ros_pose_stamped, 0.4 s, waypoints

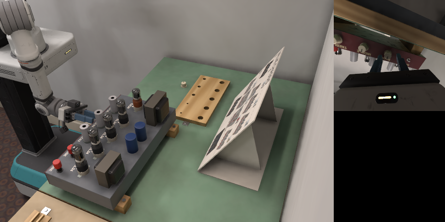R 545 -216 59, 100 0 -2, -1 92 -40, 40. Base. Camera 1201 -896 795, -36 69 -62, 90 42 -6
pose: {position: {x: 0.5451, y: -0.2160, z: 0.0592}, orientation: {x: -0.148, y: 0.697, z: -0.143, w: 0.687}}
gripper: {position: 0.0399}
base: {forward: 0.0000, left: 0.0000, turn_left: 0.000}

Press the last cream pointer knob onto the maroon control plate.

pose: {position: {x: 0.5236, y: -0.1398, z: 0.0765}, orientation: {x: -0.190, y: 0.759, z: 0.071, w: 0.619}}
gripper: {position: 0.0401}
base: {forward: 0.0003, left: 0.0000, turn_left: 0.000}
